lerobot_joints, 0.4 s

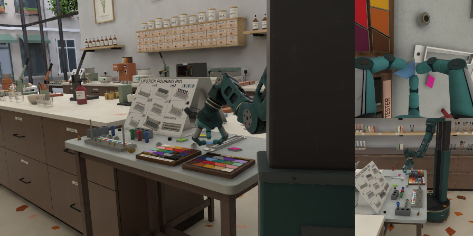R joints -26 33 81 32 -100 76, 557 278 45, 44 8 -90, 62 -75 23, 23, tips 0 -24 137, 11 6 132, -20 12 137. Torso joints 686. Base. Camera -635 133 362, 96 21 -18, 21 -98 -5
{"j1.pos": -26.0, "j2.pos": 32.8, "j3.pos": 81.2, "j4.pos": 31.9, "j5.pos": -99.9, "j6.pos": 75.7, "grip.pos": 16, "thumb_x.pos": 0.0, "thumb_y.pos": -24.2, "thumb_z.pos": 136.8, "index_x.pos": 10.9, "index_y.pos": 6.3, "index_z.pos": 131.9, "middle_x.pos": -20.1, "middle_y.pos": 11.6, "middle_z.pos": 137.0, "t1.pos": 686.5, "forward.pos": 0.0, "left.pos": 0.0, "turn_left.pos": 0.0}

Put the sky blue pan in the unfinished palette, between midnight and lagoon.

{"j1.pos": -31.9, "j2.pos": 40.9, "j3.pos": 65.5, "j4.pos": 35.1, "j5.pos": -110.3, "j6.pos": 43.7, "grip.pos": 6, "thumb_x.pos": 0.0, "thumb_y.pos": -16.9, "thumb_z.pos": 132.6, "index_x.pos": 10.4, "index_y.pos": 6.3, "index_z.pos": 131.3, "middle_x.pos": -10.7, "middle_y.pos": 6.4, "middle_z.pos": 131.6, "t1.pos": 686.5, "forward.pos": 0.0, "left.pos": 0.0, "turn_left.pos": 0.0}
